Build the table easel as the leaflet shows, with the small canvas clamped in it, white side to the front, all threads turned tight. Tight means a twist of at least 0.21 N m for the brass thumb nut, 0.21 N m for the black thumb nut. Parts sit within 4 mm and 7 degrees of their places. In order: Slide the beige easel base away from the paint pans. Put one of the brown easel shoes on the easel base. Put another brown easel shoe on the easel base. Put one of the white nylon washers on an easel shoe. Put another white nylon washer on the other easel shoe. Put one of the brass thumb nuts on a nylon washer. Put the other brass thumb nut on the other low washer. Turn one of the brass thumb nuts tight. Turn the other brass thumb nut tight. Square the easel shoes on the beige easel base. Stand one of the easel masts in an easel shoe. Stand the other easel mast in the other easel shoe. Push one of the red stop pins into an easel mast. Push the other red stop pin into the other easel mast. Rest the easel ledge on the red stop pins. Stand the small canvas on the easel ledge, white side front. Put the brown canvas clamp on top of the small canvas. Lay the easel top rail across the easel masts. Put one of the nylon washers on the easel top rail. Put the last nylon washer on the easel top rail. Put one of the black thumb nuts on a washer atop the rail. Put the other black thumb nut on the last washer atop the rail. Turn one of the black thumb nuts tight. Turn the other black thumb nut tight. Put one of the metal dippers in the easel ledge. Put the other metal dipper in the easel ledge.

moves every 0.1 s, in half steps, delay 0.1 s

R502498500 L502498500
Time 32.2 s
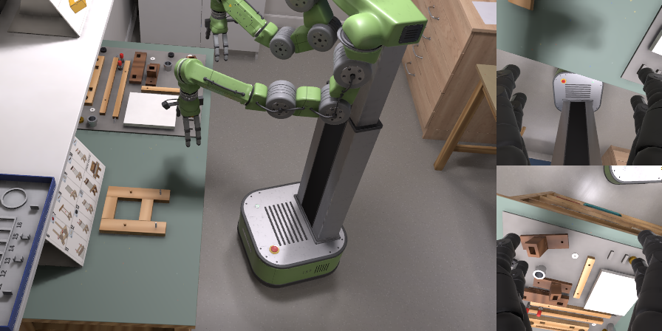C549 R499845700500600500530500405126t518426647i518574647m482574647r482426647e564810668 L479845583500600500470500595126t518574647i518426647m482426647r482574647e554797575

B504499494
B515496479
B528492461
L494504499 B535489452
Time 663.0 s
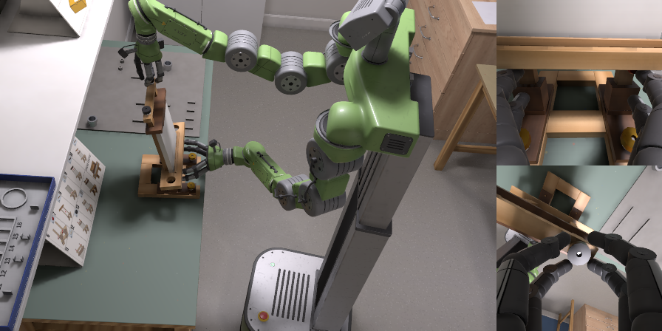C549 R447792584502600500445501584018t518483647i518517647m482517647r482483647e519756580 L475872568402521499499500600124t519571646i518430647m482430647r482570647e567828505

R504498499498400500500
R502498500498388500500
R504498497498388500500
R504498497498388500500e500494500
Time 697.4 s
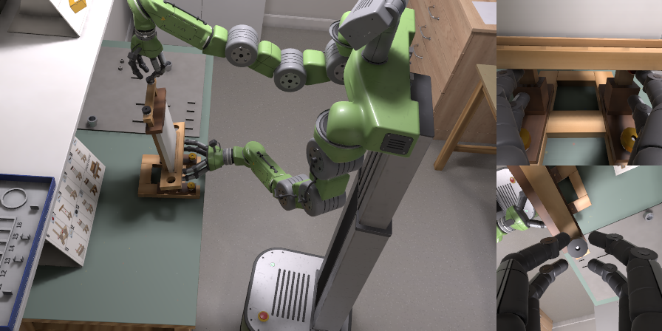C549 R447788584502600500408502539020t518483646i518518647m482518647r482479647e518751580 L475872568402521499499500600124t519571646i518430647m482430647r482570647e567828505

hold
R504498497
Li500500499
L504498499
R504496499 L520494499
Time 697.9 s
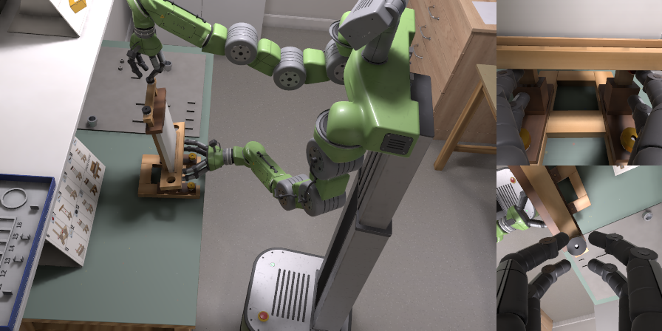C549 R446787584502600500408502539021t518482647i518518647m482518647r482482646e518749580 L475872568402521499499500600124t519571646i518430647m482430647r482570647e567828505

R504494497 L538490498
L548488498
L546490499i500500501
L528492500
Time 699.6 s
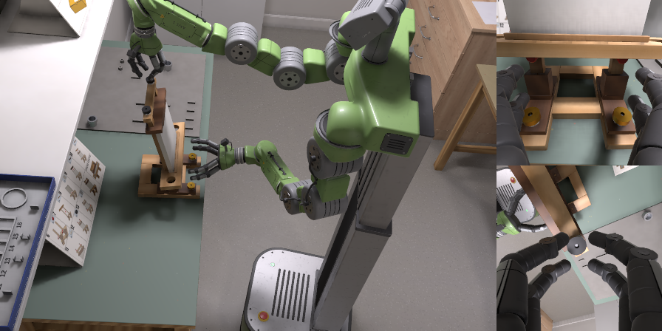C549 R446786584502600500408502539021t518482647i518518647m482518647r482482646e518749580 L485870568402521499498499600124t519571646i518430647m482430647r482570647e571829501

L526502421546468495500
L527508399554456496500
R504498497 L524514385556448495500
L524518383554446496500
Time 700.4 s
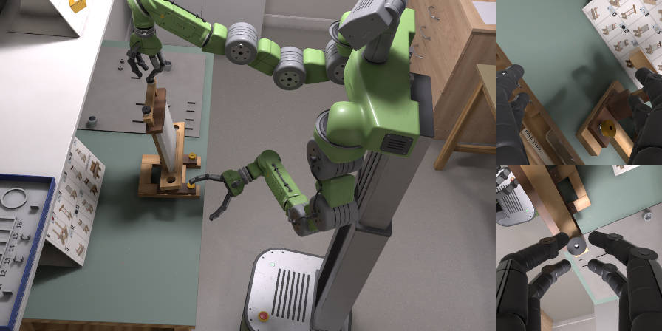C549 R446786583502600500408502539021t518482647i518518647m482518647r482482646e518749580 L497876526418541459443439554124t519571646i518430647m482430647r482570647e577831483

L501510391538432498500
L488504386536430496500
L484498385534430497500
L484494385532430497500
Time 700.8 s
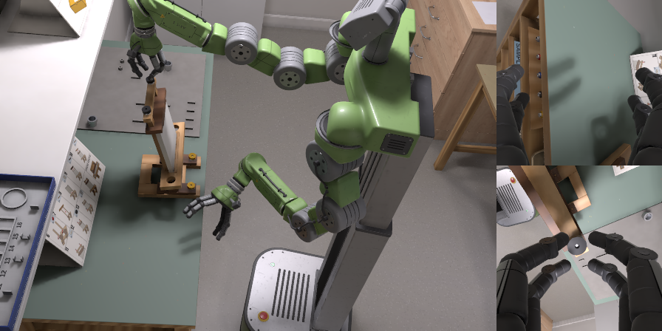C549 R446786583502600500408502539021t518482647i518518647m482518647r482482646e518749580 L497878502444557440427432504124t519571646i518430647m482430647r482570647e579830479

L490492386532430499500
L496490387531430501500
L503486390531430503500
L509484391531430505500
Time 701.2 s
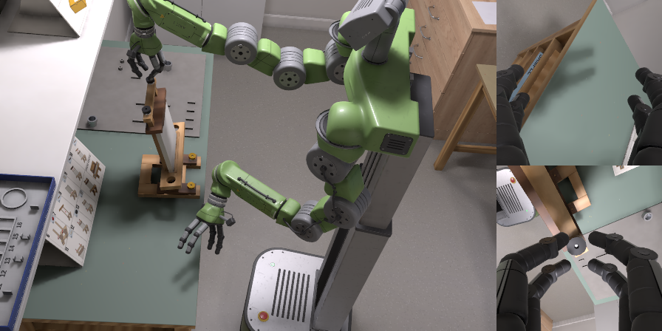C549 R446786583502600500408502539021t518482647i518518647m482518647r482482646e518749580 L496877479476572435438437453124t519571646i518430647m482430647r482570647e578829480

L513482393531430507500
L518480394530430509500
L520476396528430512500
L524474393528430514500
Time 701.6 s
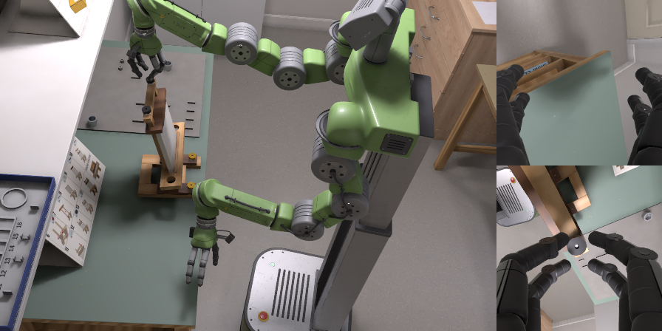C549 R446786583502600500408502539021t518482647i518518647m482518647r482482646e518749580 L500874457501586449475451417124t519571646i518430647m482430647r482570647e576828480

L530472392528430514500
L536470393529430516500
L546470394527430518500
L557468396525432518500
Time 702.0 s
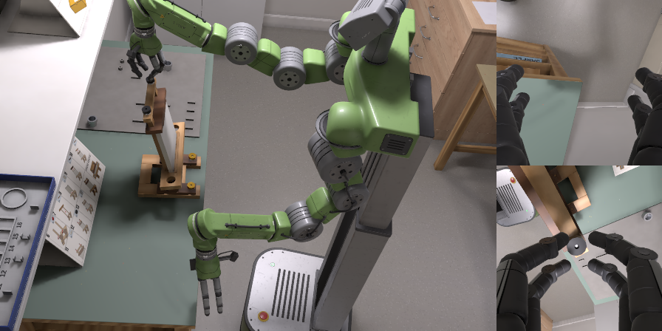C549 R446786583502600501408502539021t518482647i518518647m482518647r482482646e518749580 L506868436511596473525471408124t519571646i518430647m482430647r482570647e571826477

L570466402525432518500
L575464409523434519500
L568468429517446518500
L555474451512460514500
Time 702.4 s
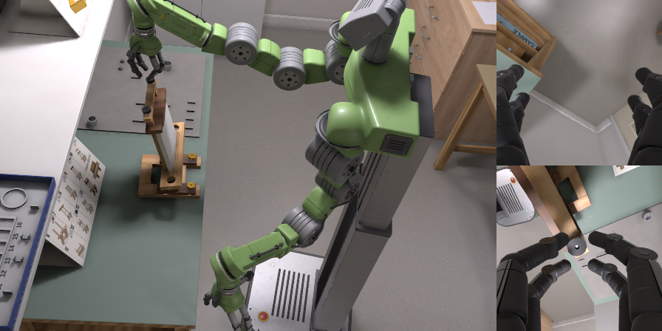C549 R446786583502600501408502539021t518482647i518518647m482518647r482482646e518749580 L520862416505600496569494428124t519571646i518430647m482430647r482570647e570824471

L532484475505476507500
hold
L502498502
hold
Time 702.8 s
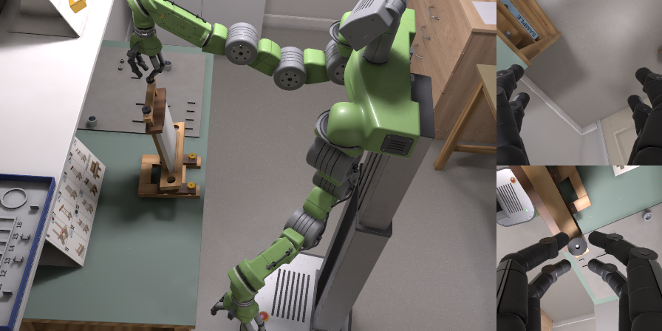C549 R446786583502600501408502539021t518482647i518518647m482518647r482482646e518749580 L525859411500600500579500438124t519571646i518430647m482430647r482570647e571822469

hold
hold
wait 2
L503498504
Le503470506
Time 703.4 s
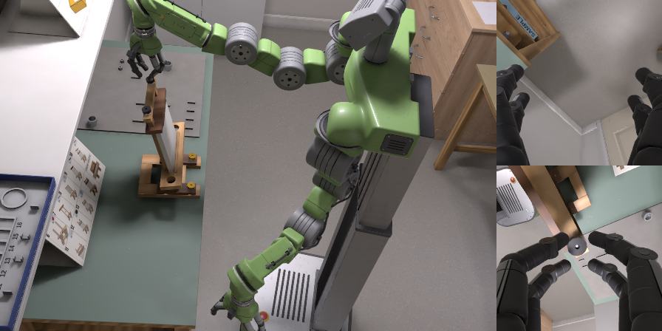C549 R446786583502600501408502539021t518482647i518518647m482518647r482482646e518749580 L525859412500600500579500438124t519571646i518430647m482430647r482570647e571822469

hold
hold
R513488518500494500500t500494500i500506500m500506500r500494500
R524484539502486502500t500489500i500511500m500512500r500489500
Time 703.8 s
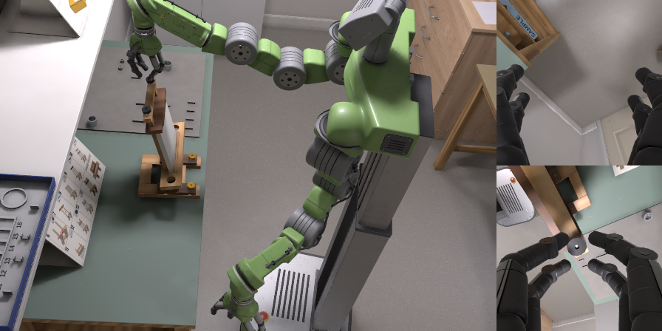C549 R446786583502600501408502539021t518482647i518518647m482518647r482482646e518749580 L525859412500600500579500438124t519571646i518430647m482430647r482570647e571822469

R539502567502478502500t500488500i500512500m500512500r500488500
R550530585504474501500
R553550595504474501500
R553562595504474499500 L502498502
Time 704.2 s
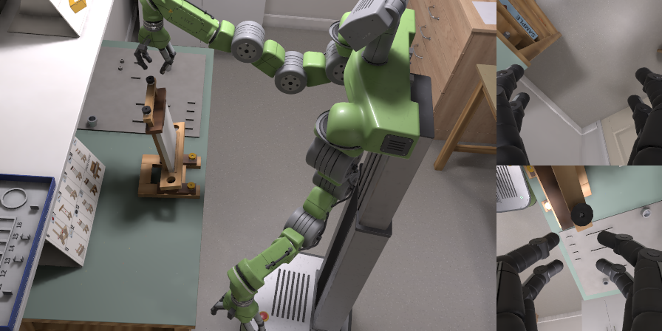C549 R452787595501600503403500525044t518470647i518529647m482529647r482471646e524751585 L525859412500600500579500438124t519571646i518430647m482430647r482570647e571822469

R550570589504476499500
R548574586504478499500
R545578580504478499500
R545582578504478499500
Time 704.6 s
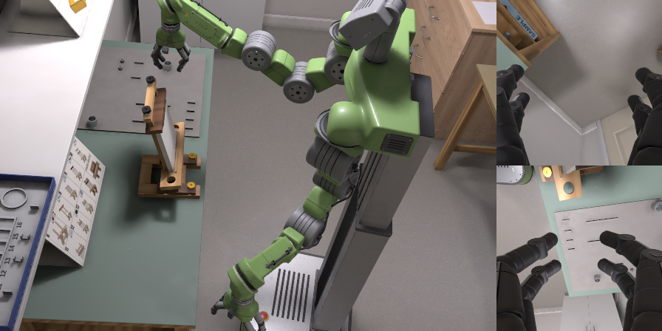C549 R463802615499600505400499508046t518469647i518531647m482531647r482469646e533765593 L525859412500600500579500438124t519571646i518430647m482430647r482570647e571822469

R542586574504480499500
R540590573504482499500
R537592567504482499500
R536596563504482499500e529560518
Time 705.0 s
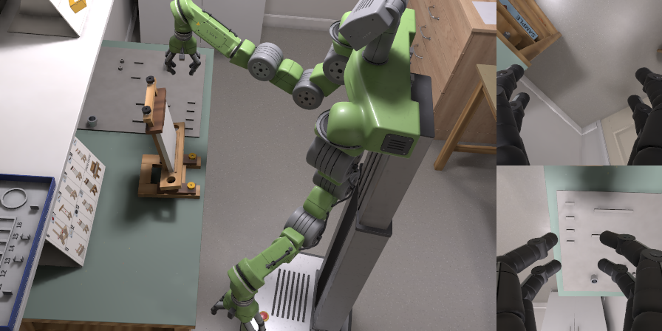C549 R471820631498600508400499493046t518469647i518531647m482531647r482469646e540780599 L526859412500600500579500438124t519571646i518430647m482430647r482570647e571822469

R533600558504484499500
R532604552504484501500
R528606546504486501500
R525610541504486499500
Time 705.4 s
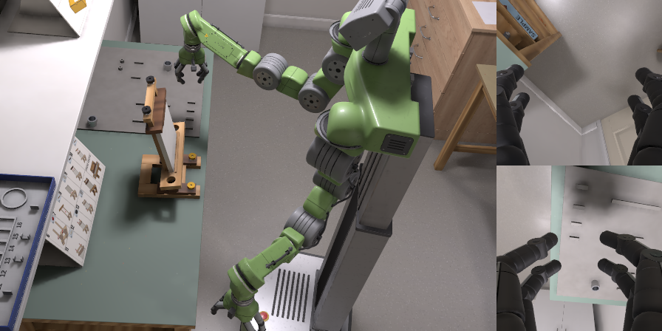C549 R477841643498600510402499480046t518469647i518531647m482531647r482469646e546793602 L525859412500600500579500438124t519571646i518430647m482430647r482570647e571822469

R519612533504488499500
R516612524502490502500
R510596513502494502500
R505572505 L502500500
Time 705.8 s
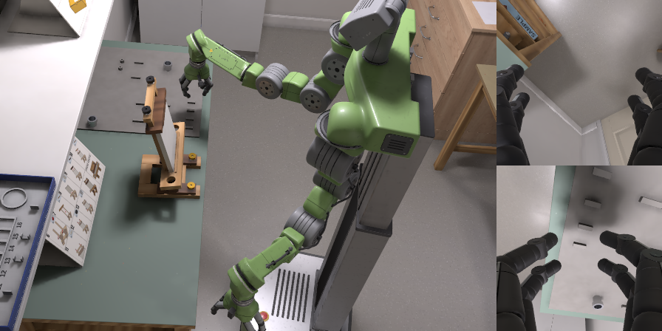C549 R481865651497599511404500472046t518469647i518531647m482531647r482469646e550805604 L525859412500600500579500438124t519571646i518430647m482430647r482570647e571822469

R502538502
R502512500
hold
hold
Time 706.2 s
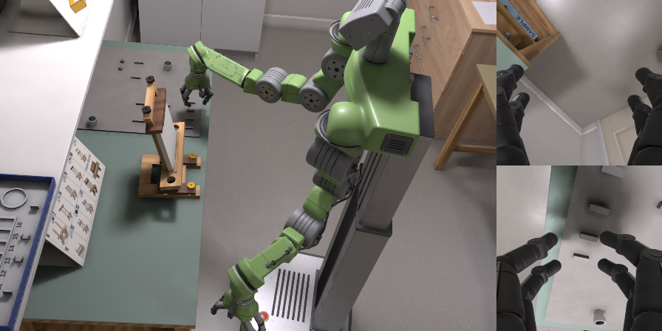C549 R482875651497599512404500471046t518469647i518531647m482531647r482469646e550808604 L525859412500600500579500438124t519571646i518430647m482430647r482570647e571823469

hold
hold
R498498502
hold
hold
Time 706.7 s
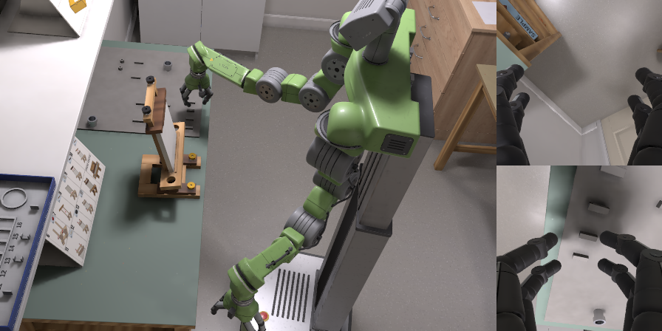C549 R481875652496599512404500471046t518469647i518531647m482531647r482469646e550808604 L525859412500600500579500438124t519571646i518430647m482430647r482570647e571823469

hold
B501498500
B506492500
B514482500
B522472500
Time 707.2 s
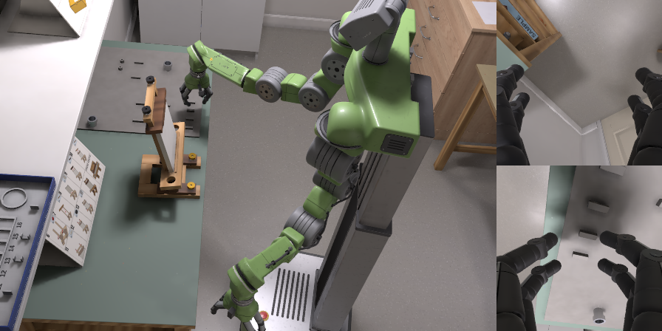C549 R481874652496599512404500471046t518469647i518531647m482531647r482469646e549808606 L525860413500600500579500438124t519571646i518430647m482430647r482570647e570823470

B528463500
B533456500
B537450501
B539448501
